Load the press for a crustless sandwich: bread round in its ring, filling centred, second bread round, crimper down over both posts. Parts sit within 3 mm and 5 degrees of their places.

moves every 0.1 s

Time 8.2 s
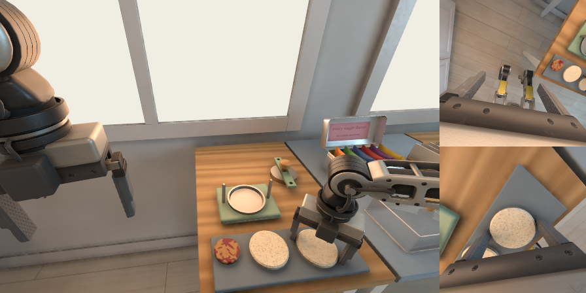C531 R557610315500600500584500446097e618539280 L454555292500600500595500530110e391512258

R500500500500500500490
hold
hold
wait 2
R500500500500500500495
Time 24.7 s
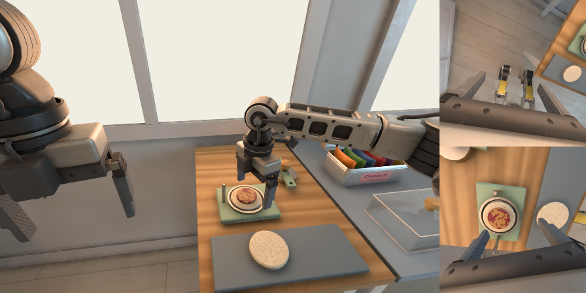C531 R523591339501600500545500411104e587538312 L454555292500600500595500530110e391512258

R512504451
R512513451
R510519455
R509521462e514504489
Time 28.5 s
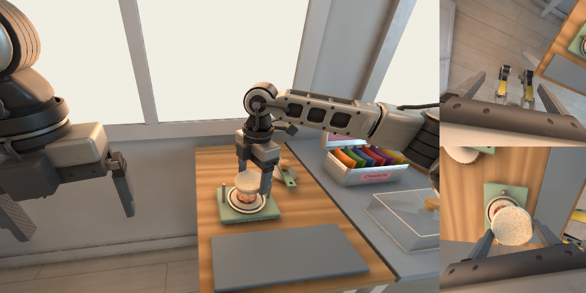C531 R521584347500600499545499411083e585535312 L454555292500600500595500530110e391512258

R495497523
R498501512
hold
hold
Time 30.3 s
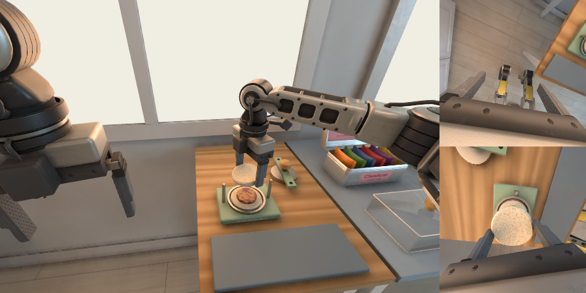C531 R520585351500600500545500411083e582536314 L454555292500600500595500530110e391512258

R499527500
R500531500
R500529500
R500523500
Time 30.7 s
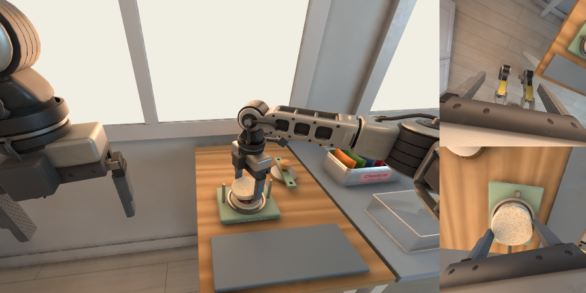C531 R520597351500600500545500411083e581541314 L454555292500600500595500530110e391512258

R500515500
R500508501501500500518
R500504500
hold
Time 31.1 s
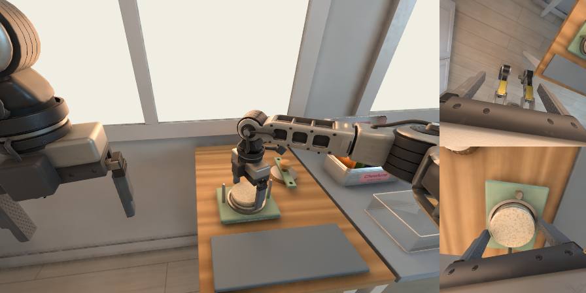C531 R520602351500600500545500411101e581543314 L454555292500600500595500530110e391512258

hold
hold
hold
R500492500
R502482502
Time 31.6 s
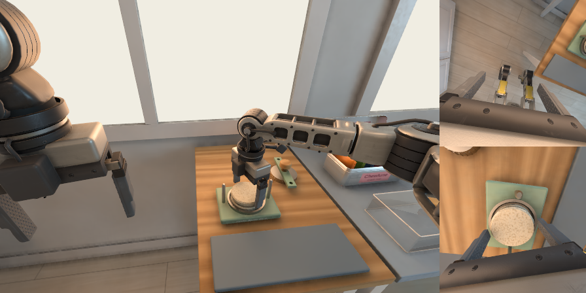C531 R520600351500600501545500411101e582542314 L454555292500600500595500530110e391512258

R508471507
R517466514499500500463
R526471523
R534480530
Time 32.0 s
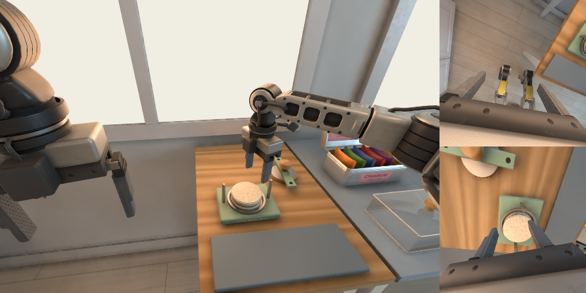C531 R527588357500600500545500411064e584537313 L454555292500600500595500530110e391512258

R538491533
R539498534
R540504535
R539508534
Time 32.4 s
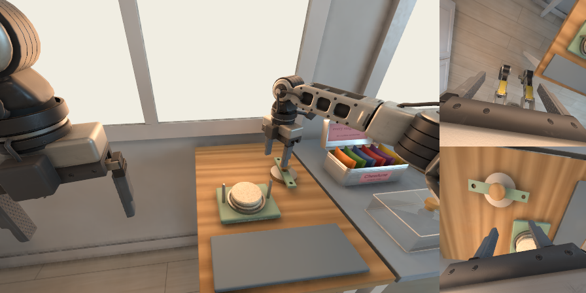C531 R546587374500600499545499411064e584536313 L454555292500600500595500530110e391512258

R535512531
R530513527
R521512519
R512510511
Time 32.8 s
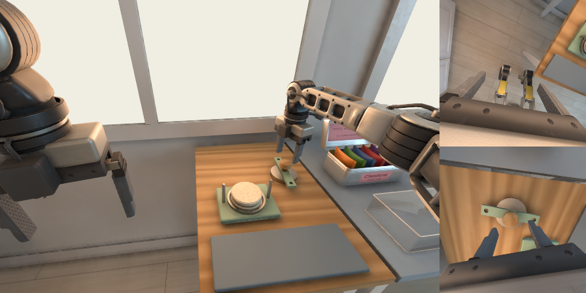C531 R557592384500600499545499411064e579538315 L454555292500600500595500530110e391512258

hold
R501502501501500499500
hold
hold
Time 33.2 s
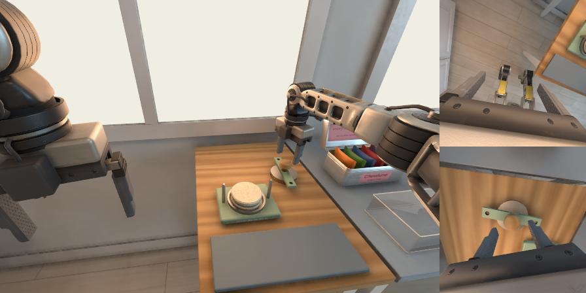C531 R558593384500600500546500411064e579538315 L454555292500600500595500530110e391512258

R500505501
R500511501
R500517501
R500520501
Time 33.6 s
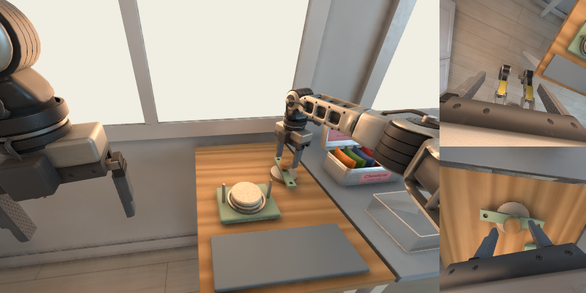C531 R558598385501600500545500411064e578540315 L454555292500600500595500530110e391512258

R500519501
R500515500
R499509500
R500506500
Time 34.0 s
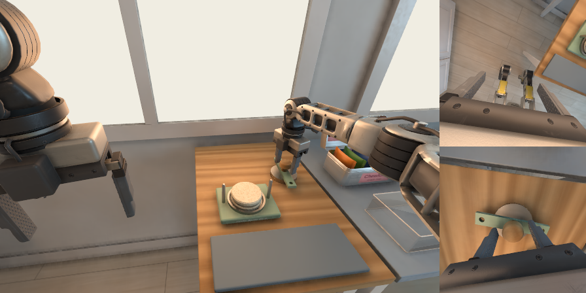C531 R558604385501600500545500411064e577543316 L454555292500600500595500530110e391512258

R500503500
hold
R500500500500500500466
hold
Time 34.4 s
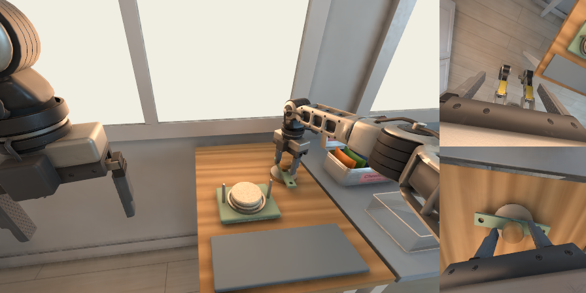C531 R558604385501600500545500411063e577543316 L454555292500600500595500530110e391512258

hold
hold
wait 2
R500496500
R500492500500501501500
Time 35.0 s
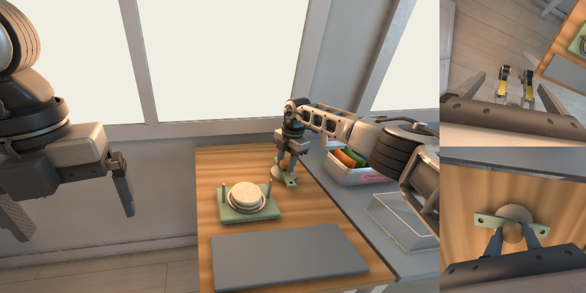C531 R558604385500600500545500411039e577543315 L454555292500600500595500530110e391512258

R499485500500507501500
R497480498500513500500
R494475495500516500500
R491472492500517500500
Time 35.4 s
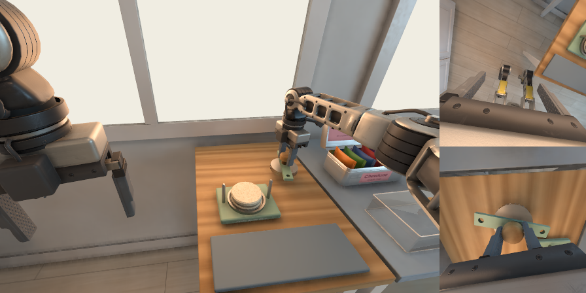C531 R556595383500600500527500404039e579540315 L454555292500600500595500530110e391512258

R488472489500517500500
R484475486500517500500
R482478484500518500500e507489497 Le500500500
R480481482500519500500e506491498
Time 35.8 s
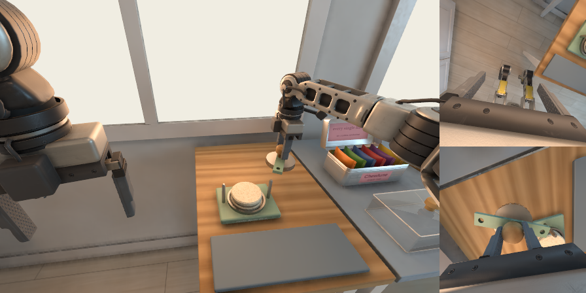C531 R549584377500600500501500400039e583535314 L454555292500600500595500530110e391512258

R479483481500519500500e504493499
R479486480499518500500e504494497
R477488480500518501500
R476489480500519501500
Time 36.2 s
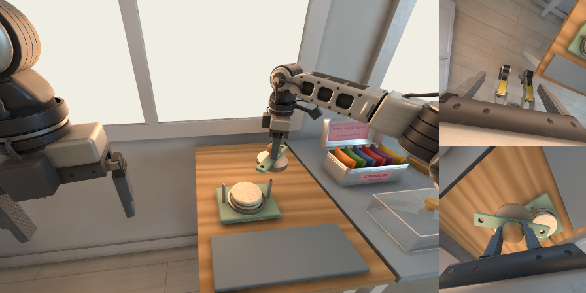C531 R539578369500600500473500404039e584533313 L454555292500600500595500530110e391512258

R476490479500519500500
R476493479499519500500
R476495479499519500500
R476497479500519500500
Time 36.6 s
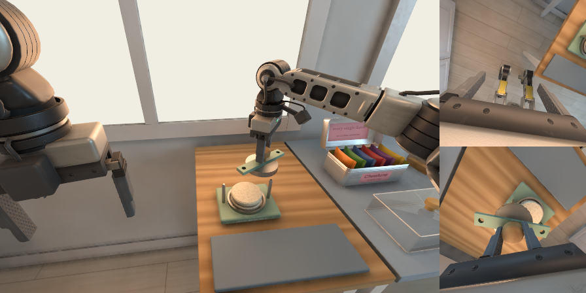C531 R529576359500600500447500415039e583532313 L454555292500600500595500530110e391512258

R478500479500518500500
R480504481500518500500
R484507486500518500500
R488508491500517501500
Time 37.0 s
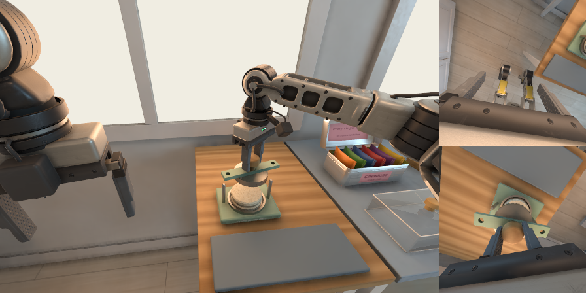C531 R521578352501600500426500433039e581533314 L454555292500600500595500530110e391512258

R494507495500516501500
R498506498500515500500
R500503499500510500500
hold
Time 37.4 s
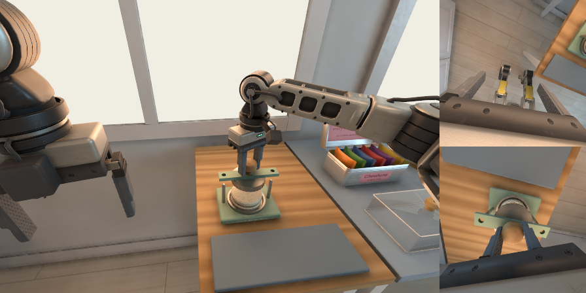C531 R520580351500600500415500447039e581534314 L454555292500600500595500530110e391512258

hold
R500503500
R500508500
R500511500
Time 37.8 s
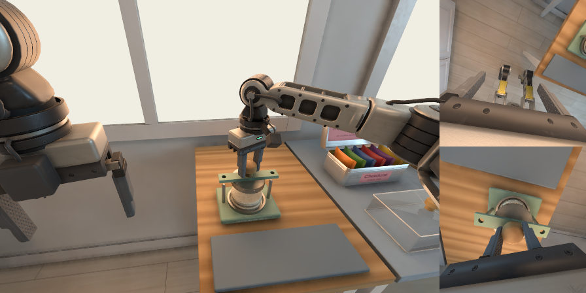C531 R520582351500600500415500447039e581535314 L454555292500600500595500530110e391512258

R500512500
R500511500
R500510500
R500511500
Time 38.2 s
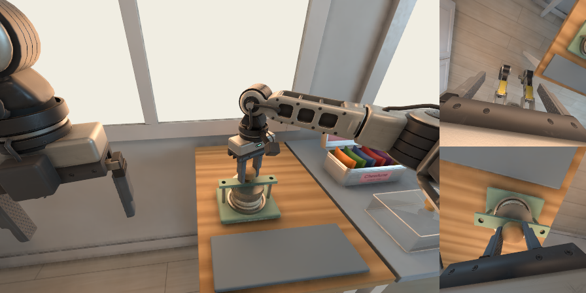C531 R520588351500600500415500447039e582537314 L454555292500600500595500530110e391512258

R500512500
R500510500
R500507500
R500504500
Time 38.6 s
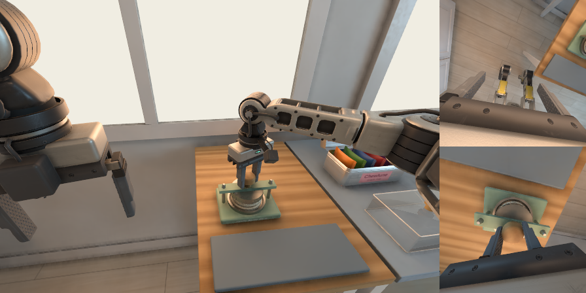C531 R520592351500600500415500447039e582539314 L454555292500600500595500530110e391512258

R500502500
hold
hold
hold
R500501500500500500523
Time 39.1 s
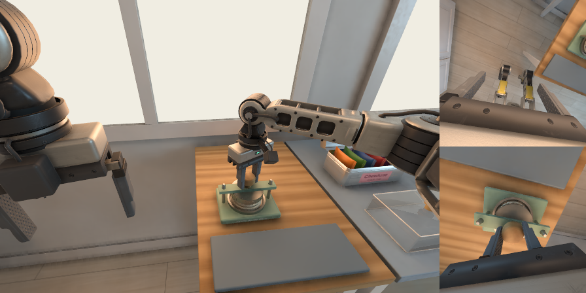C531 R520592351500600500415500447039e582539314 L454555292500600500595500530110e391512258

hold
hold
hold
R500496500
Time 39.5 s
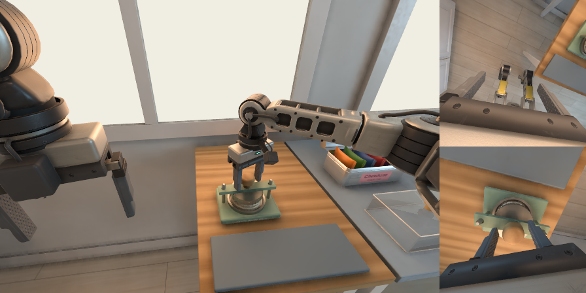C531 R520592351500600500415500447062e582539314 L454555292500600500595500530110e391512258

R500489500
R500477499
R500465498
R499458493
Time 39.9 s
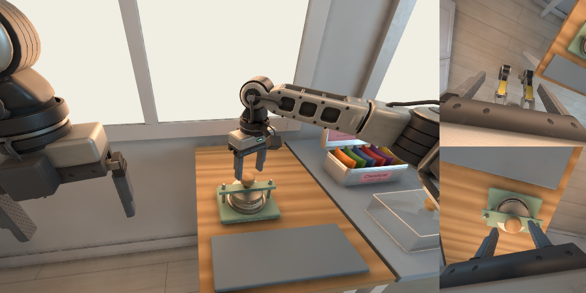C531 R520580351500600500415500447062e582535314 L454555292500600500595500530110e391512258

R498456485e500478499
R497461477
R497470472
R497481474
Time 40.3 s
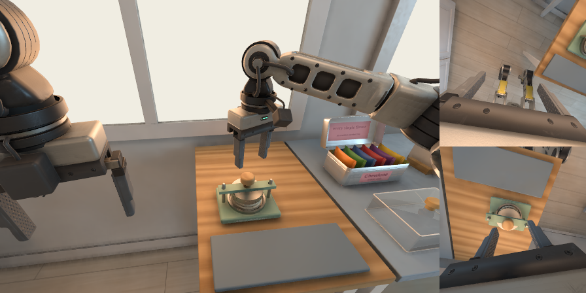C531 R519565340500600501415500447062e583527313 L454555292500600500595500530110e391512258

R498490481
R499496489
hold
hold
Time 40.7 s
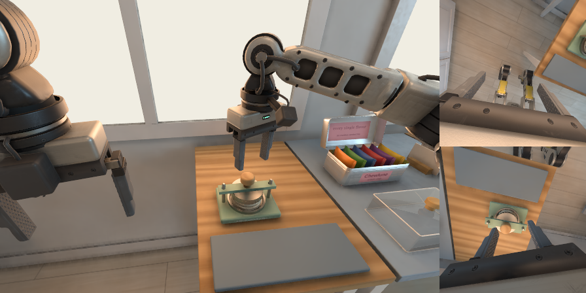C531 R518563336500600500415500447062e584526313 L454555292500600500595500530110e391512258

hold
hold
hold
hold
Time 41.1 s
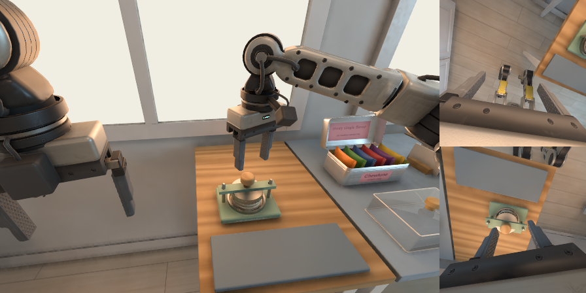C531 R518563336500600500415500447062e584526313 L454555292500600500595500530110e391512258

hold
hold
hold
hold
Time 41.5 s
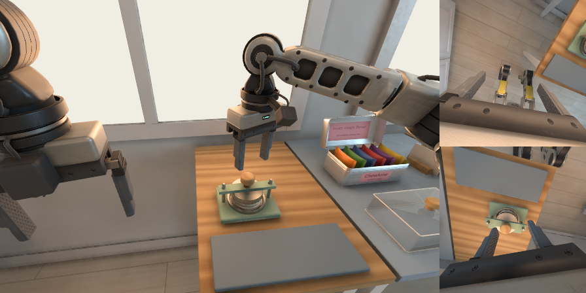C531 R518563336500600500415500447062e584526313 L454555292500600500595500530110e391512258

done
